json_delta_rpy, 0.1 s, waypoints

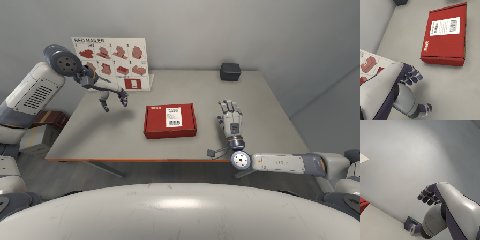R 464 -186 914, 91 7 -40, 40 4 91, 60, tips 15 9 124, 21 84 126, 4 84 125, -13 85 122, -28 87 110. L 469 282 941, -23 16 -96, -67 69 28, 60, tips 15 -9 124, 21 -84 126, 4 -85 126, -13 -85 122, -27 -86 109. Base. Head 0 56. Camera 121 0 1346, 56 0 -83, 0 -100 0

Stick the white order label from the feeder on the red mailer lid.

{"right": {"position": {"x": -2.0, "y": -0.1, "z": 0.0}, "rotation": {"roll": 0.1, "pitch": 0.5, "yaw": -0.4}, "grip": 0.64, "thumb": {"thumb_x": 0.1, "thumb_y": -0.3, "thumb_z": 0.1}, "index": {"index_x": 0.0, "index_y": 0.2, "index_z": 0.0}, "middle": {"middle_x": 0.0, "middle_y": 0.2, "middle_z": 0.0}, "ring": {"ring_x": 0.0, "ring_y": 0.2, "ring_z": 0.0}}, "left": {"position": {"x": -0.2, "y": -0.4, "z": 0.5}, "rotation": {"roll": -0.5, "pitch": -0.2, "yaw": -0.3}, "thumb": {"thumb_x": 0.0, "thumb_y": 0.1, "thumb_z": 0.0}, "index": {"index_x": -0.6, "index_y": 0.2, "index_z": -0.6}, "middle": {"middle_x": 0.1, "middle_y": -0.5, "middle_z": 0.0}, "ring": {"ring_x": -0.1, "ring_y": 0.0, "ring_z": -0.9}}, "base": {"forward": 0.0, "left": -0.1, "turn_left": 0.0}, "head": {"pan": -1.0, "tilt": -0.1}}
